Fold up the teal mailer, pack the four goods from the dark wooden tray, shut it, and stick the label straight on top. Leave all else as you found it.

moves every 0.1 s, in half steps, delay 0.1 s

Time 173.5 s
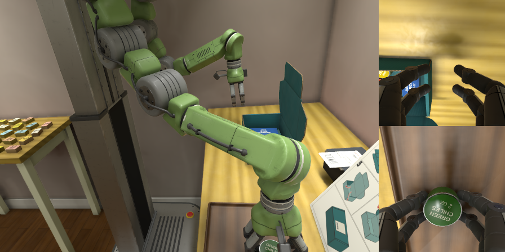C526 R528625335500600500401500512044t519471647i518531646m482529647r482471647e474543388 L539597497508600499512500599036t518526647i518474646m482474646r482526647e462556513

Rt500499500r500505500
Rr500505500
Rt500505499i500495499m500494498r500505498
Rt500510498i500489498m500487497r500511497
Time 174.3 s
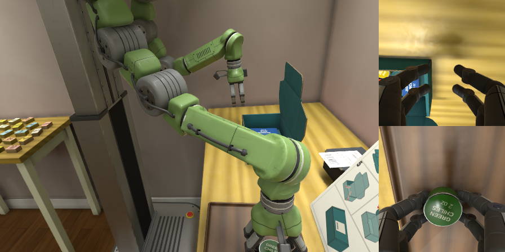C526 R528625335500600500401500512041t519474646i518530646m482527646r482476646e474543388 L539597497508600499512500599036t518526647i518474646m482474646r482526647e462556513

Rt499507498i500491498m500490497r500510497
hold
hold
R499470502
R497444503
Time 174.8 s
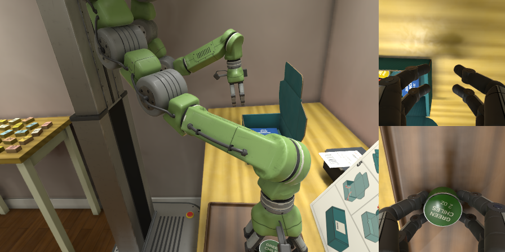C526 R528625335500600500401500511041t519473646i518531646m482528646r482475646e474543388 L540597497508600499512500599036t518526647i518474646m482474646r482526647e462556513

R502432507t500508498i500490498m500488497
R507436519t500509498i500488498m500487497r500512497
R522444545t500510497i500486497m500485496r500514496
R533458570m500484496
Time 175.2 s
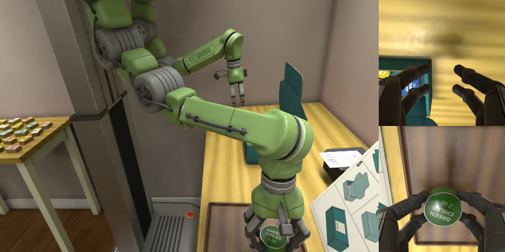C526 R529613337501600499401501512041t519473646i518531646m482528646r482476646e472542390 L539597497508600499512500599036t518526647i518474646m482474646r482526647e462556513

R541464584t500510497i500485496e507490532 Le503502500
R543466591
R541468594m500485496
R537472596
